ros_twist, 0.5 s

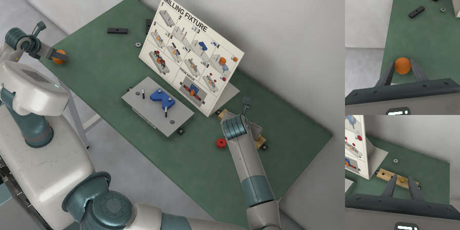R 686 -164 946, 60 22 -77, 35 -94 0, 40. L 338 603 878, 54 17 -83, 31 -95 0, 55. Camera 3 -549 2124, 35 41 -84, 78 -63 2

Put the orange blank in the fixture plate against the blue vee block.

right_twist: {linear: {x: 0.001, y: 0.000, z: -0.014}, angular: {x: -0.01, y: -0.01, z: 0.00}}
right_gripper: {position: 0.040}
left_twist: {linear: {x: 0.000, y: 0.000, z: 0.000}, angular: {x: 0.00, y: 0.00, z: 0.00}}
left_gripper: {position: 0.045}
